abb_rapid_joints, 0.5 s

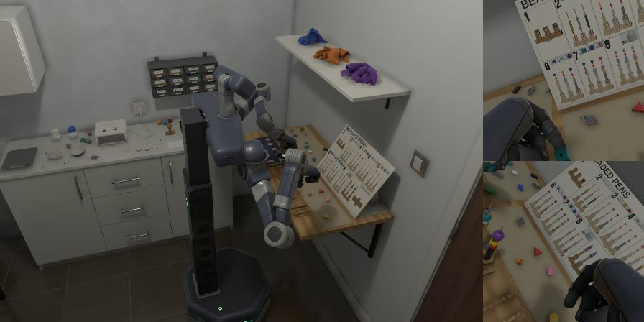R joints 82 67 -50 136 90 -98 15, 320 -230 1067, 0 0 -100, 87 49 0, 13, tips 17 27 106, 18 66 108, 6 43 74, -10 40 66, -21 39 59. L joints 31 99 -85 133 61 -93 120, 367 57 1027, 6 -23 -97, -97 -23 0, 2, tips 18 -34 106, 18 -58 108, 7 -44 66, -10 -41 59, -21 -40 54. Torso joints 578. Base. Camera -297 -1358 2062, 23 79 -57, 96 -28 0
T_ROB_R: MoveAbsJ [82.4,67.4,-50.1,136.0,90.2,-98.0,15.1], vmax, fine, tool0;
T_ROB_R: g_MoveTo 13.0;
T_ROB_R: Set_thumb [17.0,26.8,106.3];
T_ROB_R: Set_index [17.5,66.4,107.6];
T_ROB_R: Set_middle [6.2,43.2,73.9];
T_ROB_R: Set_ring [-9.7,40.3,65.8];
T_ROB_R: Set_little [-21.4,39.4,59.2];
T_ROB_L: MoveAbsJ [31.1,98.7,-85.5,133.5,60.5,-93.3,120.2], vmax, fine, tool0;
T_ROB_L: g_MoveTo 2.3;
T_ROB_L: Set_thumb [17.8,-33.8,105.9];
T_ROB_L: Set_index [18.3,-57.9,107.9];
T_ROB_L: Set_middle [6.6,-44.3,66.0];
T_ROB_L: Set_ring [-9.5,-41.1,58.6];
T_ROB_L: Set_little [-21.4,-40.3,53.6];
Set_torso [577.7];
Set_base [0.0,0.0,0.0];

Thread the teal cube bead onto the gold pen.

T_ROB_R: Set_thumb [17.0,26.8,106.2];
T_ROB_R: Set_index [17.5,66.3,107.5];
T_ROB_R: Set_middle [6.2,43.6,73.4];
T_ROB_R: Set_ring [-9.7,40.3,65.9];
T_ROB_R: Set_little [-21.2,39.5,59.3];
T_ROB_L: MoveAbsJ [24.8,99.1,-83.6,134.8,62.1,-95.0,121.7], vmax, fine, tool0;
T_ROB_L: g_MoveTo 0.0;
T_ROB_L: Set_thumb [18.1,-35.8,104.9];
T_ROB_L: Set_index [18.8,-53.9,105.9];
T_ROB_L: Set_middle [6.6,-44.3,65.9];
T_ROB_L: Set_ring [-9.6,-41.2,58.3];
T_ROB_L: Set_little [-21.2,-40.4,53.7];
